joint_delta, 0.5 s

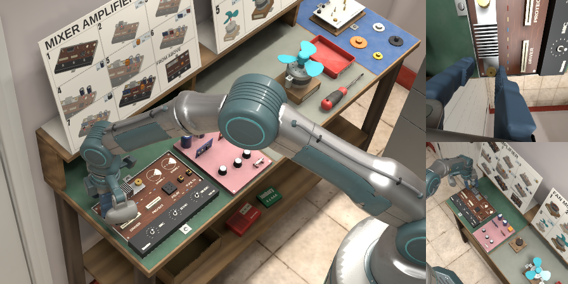R joints -22 61 72 0 47 -44, 657 256 24, -1 -1 -100, -92 40 0, 44. Torso joints 249. Base. Camera -42 876 1429, 36 -52 -77, -76 -64 8

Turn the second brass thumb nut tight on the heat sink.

R502511477501512498500 B500500500
